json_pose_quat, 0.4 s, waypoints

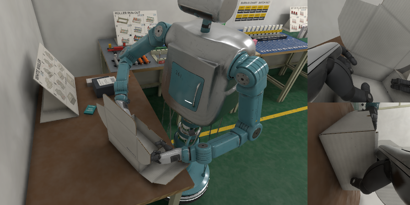R 452 -106 48, 68 20 -71, -4 97 24, 7, tips 15 36 122, 22 58 123, 5 60 123. L 413 97 81, 18 -95 -24, -98 -19 -1, 34, tips 17 -13 109, 15 -80 110, 6 -44 74. Base. Camera 789 501 766, -53 -58 -62, -77 64 7
{"right": {"position": [0.452, -0.106, 0.048], "rotation": [0.365, 0.027, 0.923, 0.118], "gripper": 0.007, "thumb": [0.015, 0.036, 0.122], "index": [0.022, 0.058, 0.123], "middle": [0.005, 0.060, 0.123]}, "left": {"position": [0.413, 0.097, 0.081], "rotation": [0.390, 0.606, -0.504, 0.475], "gripper": 0.034, "thumb": [0.017, -0.013, 0.109], "index": [0.015, -0.080, 0.110], "middle": [0.006, -0.044, 0.074]}, "base": [0.000, 0.000, 0.000]}

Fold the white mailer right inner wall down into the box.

{"right": {"position": [0.452, -0.102, 0.038], "rotation": [0.365, 0.011, 0.926, 0.092], "gripper": 0.000, "thumb": [0.021, 0.057, 0.114], "index": [0.020, 0.046, 0.118], "middle": [0.004, 0.050, 0.118]}, "left": {"position": [0.413, 0.097, 0.076], "rotation": [0.394, 0.607, -0.502, 0.474], "thumb": [0.015, -0.014, 0.110], "index": [0.013, -0.081, 0.110]}}
